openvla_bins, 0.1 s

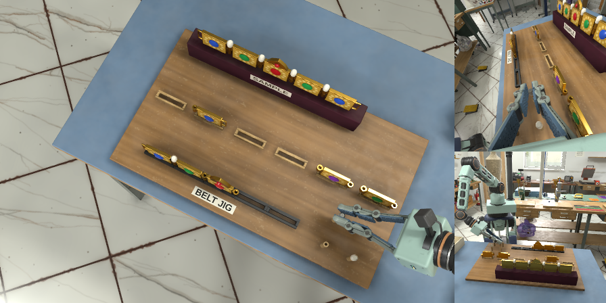R 235 128 935, -72 -21 66, 46 -86 23, 11. Base. Camera 1039, 0 -26 -97

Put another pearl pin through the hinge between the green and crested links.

124 122 125 128 128 128 1 128 128 128
